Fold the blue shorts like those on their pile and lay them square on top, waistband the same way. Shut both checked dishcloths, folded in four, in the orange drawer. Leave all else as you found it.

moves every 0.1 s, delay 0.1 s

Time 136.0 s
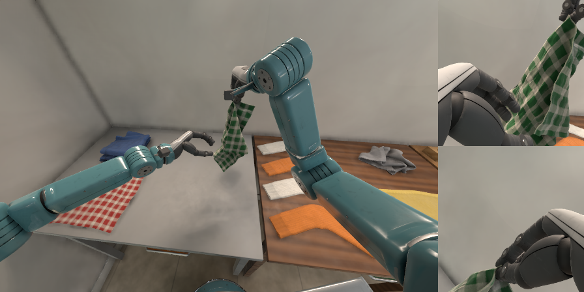C543 R510553361491591542481458589000t515543625i522552626m504546625e559579306 L491591346591541506498518402032t515476625i521430625m504430625e394580270 E491543

L511499502495496493500
L510499502496496494500
L508499502496496495500
hold
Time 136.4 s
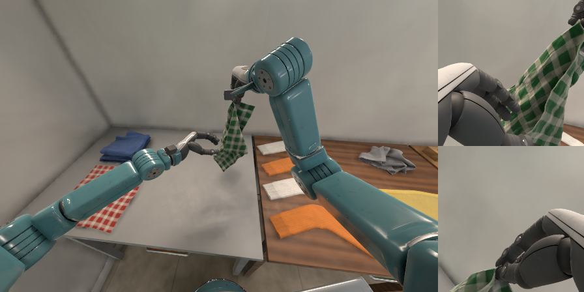C543 R510553361491591542481458589000t515543625i522552626m504546625e559579306 L495590347594533509505511401032t515476625i521430625m504430625e398586269 E491543

hold
hold
L504502500
L509503501
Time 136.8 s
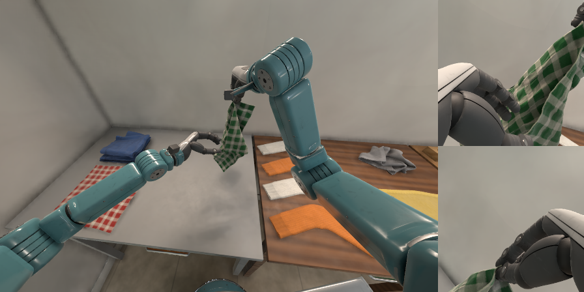C543 R510553361491591542481458589000t515543625i522552626m504546625e559579306 L496590347595531510507509401032t515476625i521430625m504430625e401589269 E491543

L513504502
L514505502
L515505501
L514504501
